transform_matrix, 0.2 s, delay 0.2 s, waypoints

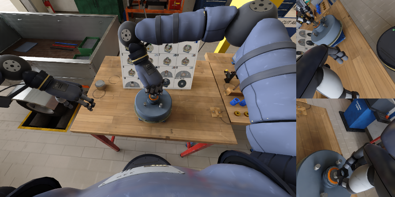R 402 -68 1030, 0 0 -100, -84 -55 0, 8, tips 16 31 124, 15 64 125, 7 45 63, -10 43 56, -22 42 51. L 390 249 988, 0 0 -100, 17 99 0, 75, tips 15 -2 124, 24 -92 125, 6 -92 125, -10 -40 66, -21 -39 60. Base. Head -7 56. Camera 121 -9 1399, 55 -7 -83, -13 -99 0
right matrix: 0.549 -0.836 -0.004 0.402 -0.836 -0.549 -0.001 -0.068 -0.001 0.004 -1.000 1.030; gripper: 0.008; thumb: 0.016 0.031 0.124; index: 0.015 0.064 0.125; middle: 0.007 0.045 0.063; ring: -0.010 0.043 0.056; little: -0.022 0.042 0.051
left matrix: -0.985 0.170 0.001 0.390 0.170 0.985 0.000 0.249 -0.001 0.000 -1.000 0.988; gripper: 0.075; thumb: 0.015 -0.002 0.124; index: 0.024 -0.092 0.125; middle: 0.006 -0.092 0.125; ring: -0.010 -0.040 0.066; little: -0.021 -0.039 0.060
base: 0.000 0.000 0.000
head: -0.126 0.978

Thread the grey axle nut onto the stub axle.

right matrix: 0.548 -0.836 -0.003 0.404 -0.836 -0.548 -0.002 -0.070 0.000 0.004 -1.000 1.024; gripper: 0.000; thumb: 0.017 0.060 0.112; index: 0.020 0.034 0.112; middle: 0.007 0.044 0.064; little: -0.021 0.041 0.051
left matrix: -0.986 0.170 0.001 0.390 0.170 0.986 -0.001 0.250 -0.001 0.000 -1.000 0.987; thumb: 0.015 -0.001 0.124; ring: -0.010 -0.040 0.065; little: -0.021 -0.039 0.059
head: -0.125 0.978
